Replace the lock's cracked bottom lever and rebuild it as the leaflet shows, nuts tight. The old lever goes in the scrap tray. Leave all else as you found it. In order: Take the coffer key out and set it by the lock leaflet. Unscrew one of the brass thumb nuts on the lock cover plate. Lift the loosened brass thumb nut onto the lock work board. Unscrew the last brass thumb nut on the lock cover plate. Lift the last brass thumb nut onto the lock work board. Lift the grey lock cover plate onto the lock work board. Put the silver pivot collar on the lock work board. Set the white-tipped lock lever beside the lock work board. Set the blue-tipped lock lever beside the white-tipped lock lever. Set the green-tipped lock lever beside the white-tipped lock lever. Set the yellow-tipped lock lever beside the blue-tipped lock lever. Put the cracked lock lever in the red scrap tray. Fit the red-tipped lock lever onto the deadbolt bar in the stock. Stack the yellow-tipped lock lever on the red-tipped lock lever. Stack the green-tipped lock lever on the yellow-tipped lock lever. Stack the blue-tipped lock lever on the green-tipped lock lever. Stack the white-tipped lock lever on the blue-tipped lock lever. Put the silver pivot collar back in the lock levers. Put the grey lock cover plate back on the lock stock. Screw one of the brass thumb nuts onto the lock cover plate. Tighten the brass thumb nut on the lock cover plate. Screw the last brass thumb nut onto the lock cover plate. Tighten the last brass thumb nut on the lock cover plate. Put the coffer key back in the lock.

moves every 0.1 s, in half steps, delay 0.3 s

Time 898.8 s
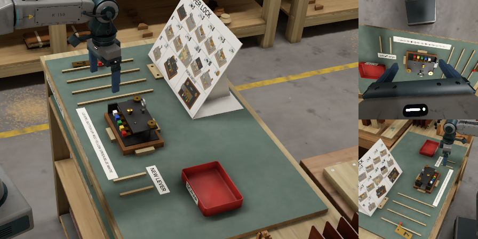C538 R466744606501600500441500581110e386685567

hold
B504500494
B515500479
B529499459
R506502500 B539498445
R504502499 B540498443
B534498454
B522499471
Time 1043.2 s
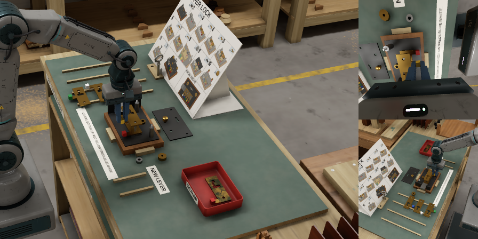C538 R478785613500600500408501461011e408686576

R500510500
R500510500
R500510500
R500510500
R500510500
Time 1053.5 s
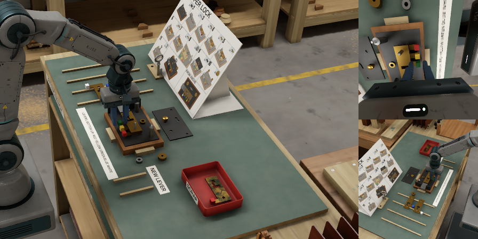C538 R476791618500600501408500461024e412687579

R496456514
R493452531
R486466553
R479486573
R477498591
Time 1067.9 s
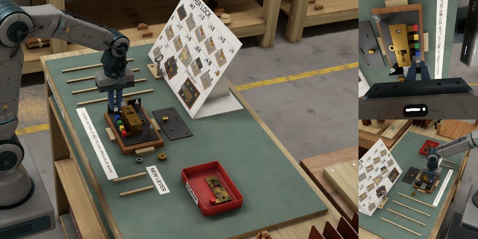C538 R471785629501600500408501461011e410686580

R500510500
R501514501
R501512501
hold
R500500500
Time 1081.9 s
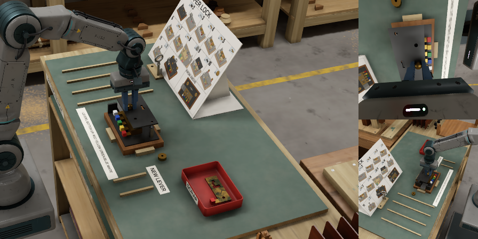C538 R483781625500600500408500461017e415687580

R500508500
R500506500
R500508500
R500506500
R500504500
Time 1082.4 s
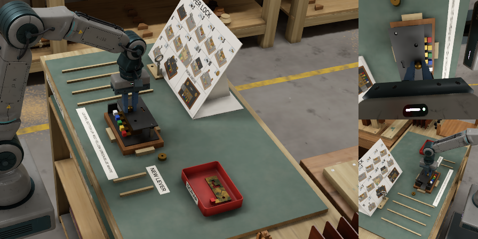C538 R483784625500600500408500461017e416688581

hold
R500500500
hold
R500500500500500500500
R500502500500500500515
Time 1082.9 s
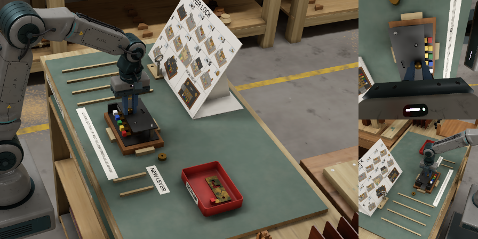C538 R483785625500600500408500461017e417688581

hold
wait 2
R499492499
R500480500
R503468497500500500508
R506462492500502500500
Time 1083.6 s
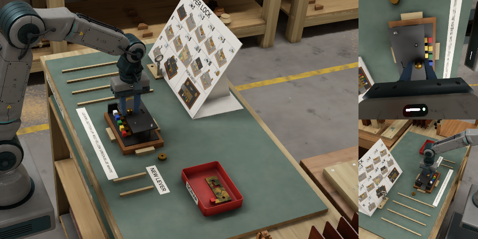C538 R483786625500600500408500461032e417688581

R517470480500506500500
R530484465500512500500
R545498446500518500500
R559500428500522500500
R568500417500526500500
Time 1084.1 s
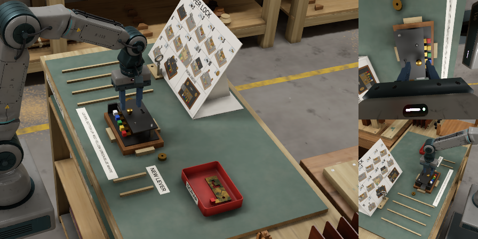C538 R484778623500600500407500462040e415687580

R571504414500528500500
R566516421500528500500
R560530429500526500500
R547552444500520500500
R533574462
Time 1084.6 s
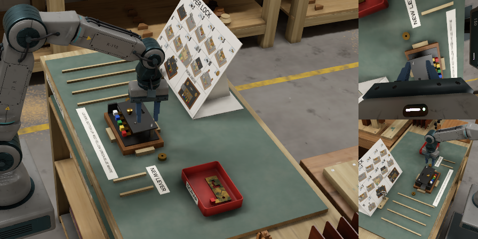C538 R499778605500600500402500482040e421689578

R520574477
R508556490
R500530497
hold
R500502500
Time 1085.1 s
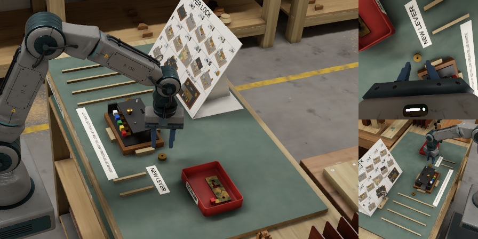C538 R510794591500600500400500496040e434693578

hold
hold
R500516500
R500530500
R500532500
R501518501
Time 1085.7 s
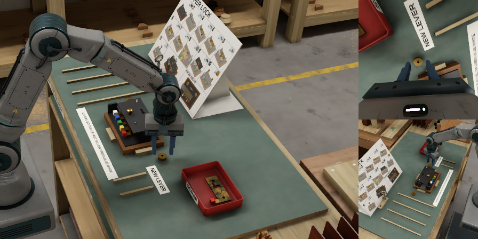C538 R510796591500600500400500495040e435694578

R500508500
hold
hold
R500498500500500500476
hold
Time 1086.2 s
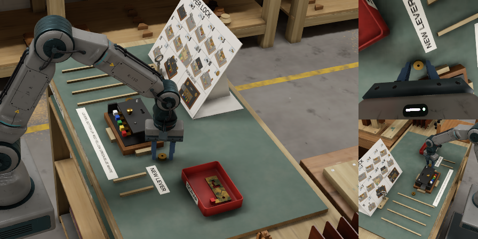C538 R510802591500600500400500495040e437695579

hold
R500500500
R500498500
R500486500
R500470500
R500444500
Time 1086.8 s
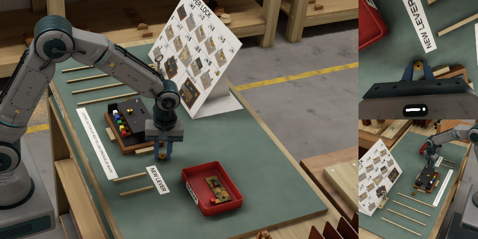C538 R510802591500600500400500495025e437695579

R499422501
R495414510
R491420519500496500500
R484442533499484501500
R476464546500470500500
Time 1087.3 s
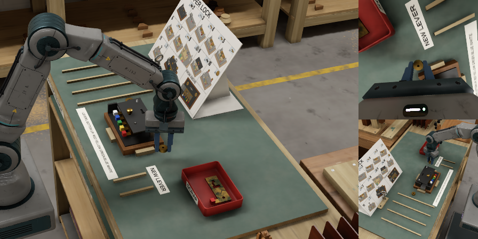C538 R510791591500600500400500495025e433693578

R473484557500464500500
R470494559500466500500
R475502553500470500500
R479508543500476500500
R486518526500486500500
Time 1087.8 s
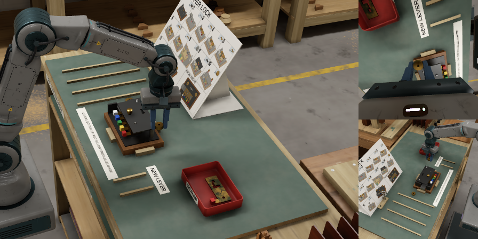C538 R506778601500600500402500478025e426690578

R494524514500494500500
R497518506
hold
hold
hold
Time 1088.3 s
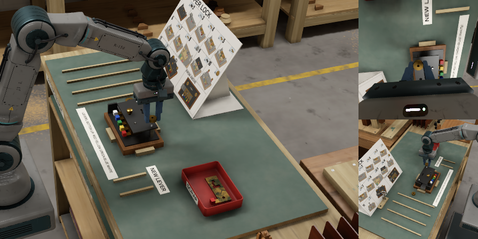C538 R501782610500600500408500461025e425690580

hold
R501502499
R501506499500500503500
R501510499
R500510500
R499510499
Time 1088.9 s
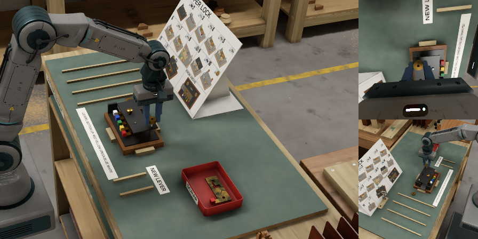C538 R501782610500600500408500461025e425690580

R500500500
hold
R500498500
hold
hold
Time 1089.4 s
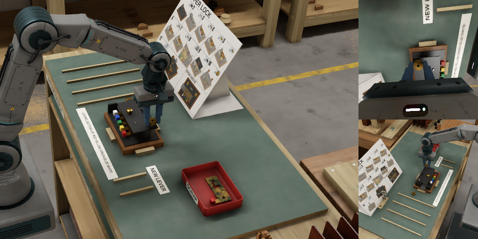C538 R501783610499600500408499461025e426690580

hold
R500496500
R500494500
hold
hold
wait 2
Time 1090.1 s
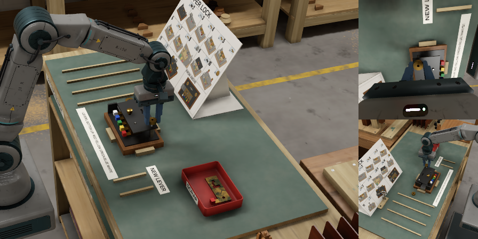C538 R501783610499600500408499461025e426690580

R500502500500500497500
R500506500
R500508500
R500510500
R500512500
R500500500
R501492501500500500490
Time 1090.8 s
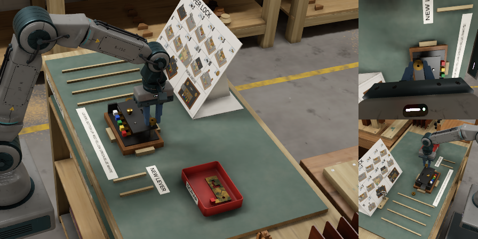C538 R501783610500600500408500461024e426690580

hold
hold
hold
hold
R500498500
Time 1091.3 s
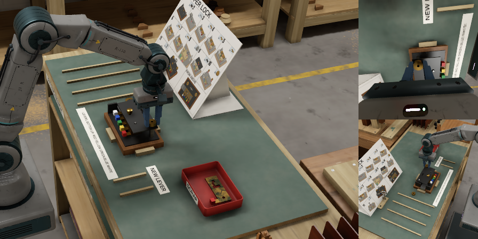C538 R501785610500600499408500461024e426690580

R499496499
hold
hold
hold
hold
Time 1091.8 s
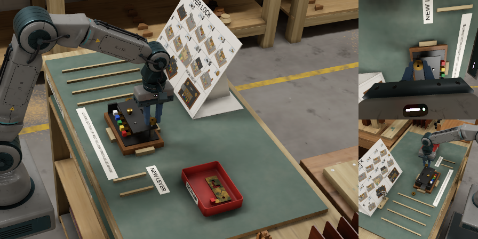C538 R501783610500600500408500461024e426690580

hold
R499500499
R499502499
R500506500
R500506500
R500506500
R500506500
hold
R500502500
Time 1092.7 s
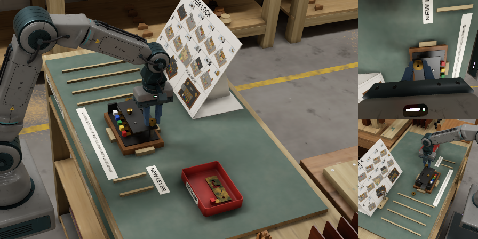C538 R501784610500600500408500461024e426690580

R500500500
hold
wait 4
R500500500500546500500
R501502499499590499500
R503502500499612499500
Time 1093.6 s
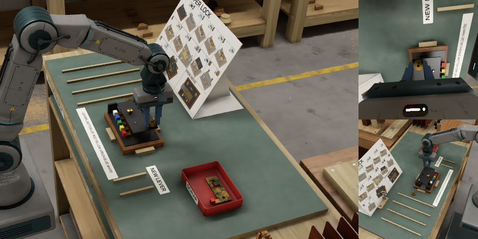C538 R501785610500600500408500461024e426690580

R503502500500614500500
R503502500499616499500
R503502500499616499500
R503502500499614499500
R504502499499614499500
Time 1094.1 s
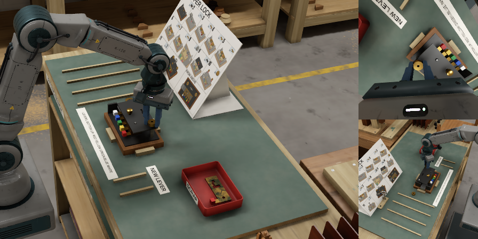C538 R501785610500600500409500540024e426690582

R504502499499616499500
R503502497499616499500
R503502497499614499500
R503502497499614499500
R503502497497616500500
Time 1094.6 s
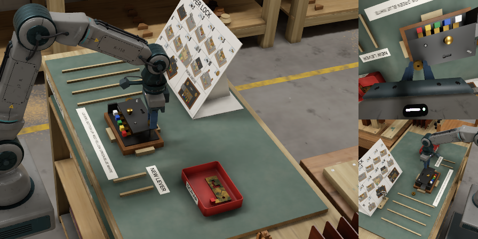C538 R501785610500600500487500599024e425691584

R503502497497616500500
R503502497497614500500
R503502497497614500500
R502502496497616500500
R502502496497616500500
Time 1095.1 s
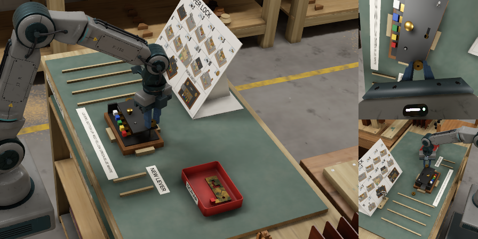C538 R501785610500600500578500563024e424691587

R500502497499616499500
R500502497499614499500
R500502497497614500500
R500502497497608500500
R500502497497570500500
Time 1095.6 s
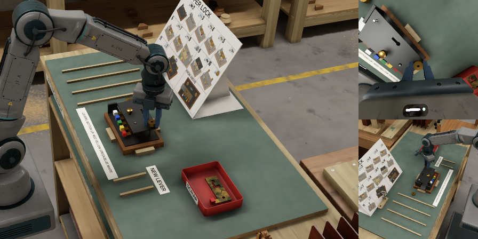C538 R501785610501600500590500457024e422691591

R500502497499528499500
hold
hold
R500500500500500500500
hold
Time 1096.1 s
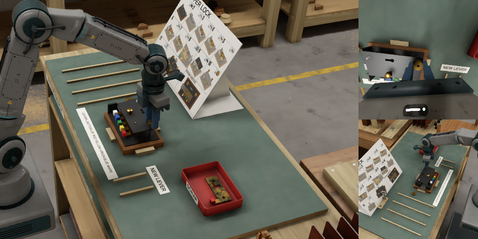C538 R501785610501600500557500418024e421691592

hold
hold
R500500500500500500511
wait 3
R500500500500496500500
R500500497499460501500
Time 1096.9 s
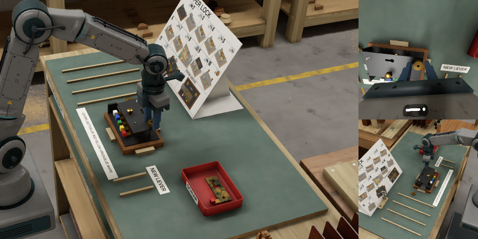C538 R501785610501600500557500418035e421691592

R502502496499412501500
R503502497500384500500
R503500500500376500500
R501500501500376500500
R503500500501376501500
R501500499501376501500
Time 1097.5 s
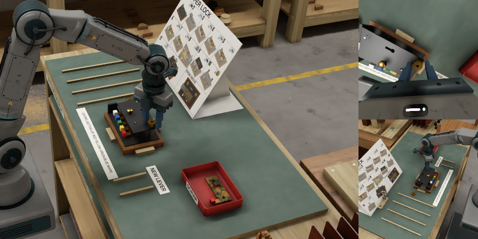C538 R501785610500600499590499456035e422691591

R500498500501374501500
R499500501500374500500
R501500501500376500500
R501500501500376500500
R501500501501376501500
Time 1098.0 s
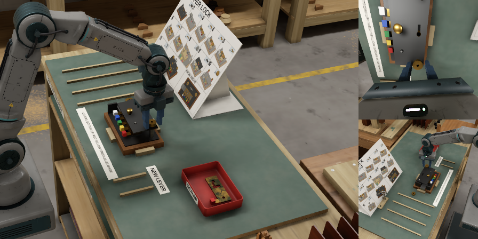C538 R501785610500600499579500561035e424691587

R499500501501376501500
R499500501499376501500
R499500501500376500500
R500500500500376500500
R499500499500376500500
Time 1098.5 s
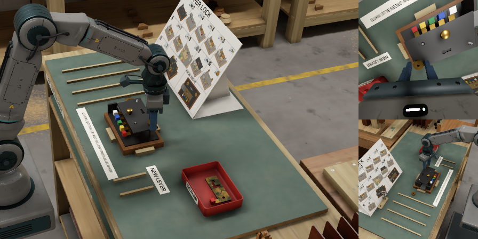C538 R501785610500600500481500598035e425691584

R499500499500376500500
R499500501501376501500
R500500500500376503500
R499498499500374500500
R499500499500374500500
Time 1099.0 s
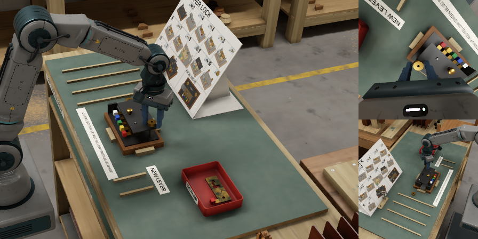C538 R501785610501600500404501527035e426690581

R499500499500376500500
R500500500500376500500
R499500499501376501500
R500498497501380501500
R501500499500416500500
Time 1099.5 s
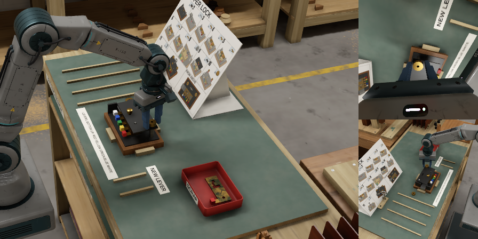C538 R501785610501600499433500426035e427691578

R500500500500462500481
hold
hold
hold
R501500499500504500500
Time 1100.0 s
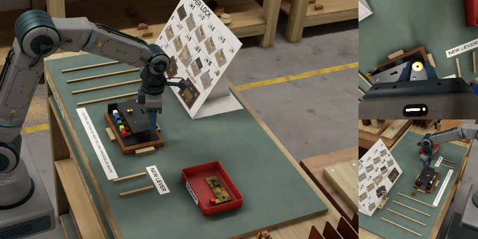C538 R501785610501600500509500400026e428691576

R500500500500540500500
R500500500500586500500
R500500500499616499500
R500500500499624499500
R500500500500626500500
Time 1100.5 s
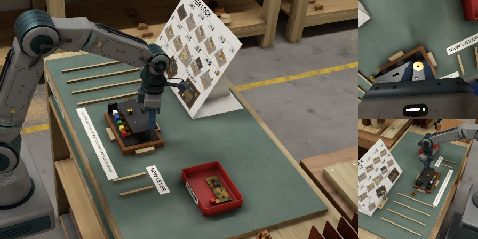C538 R501785610500600500491500400025e428691576

R501500501500624500500
R501500501499624499500
R501500501499624499500
R503500500499626499500
R503500500500626500500
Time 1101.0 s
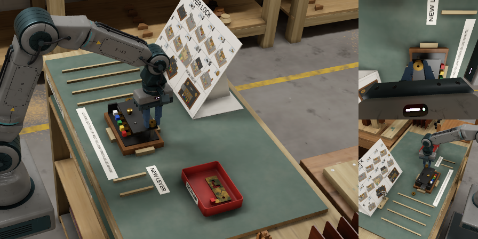C538 R501785610500600500407500463025e427690579

R503500500500624500500
R503500500499624499500
R503500500499624499500
R504500499499624499500
R504502499499624499500
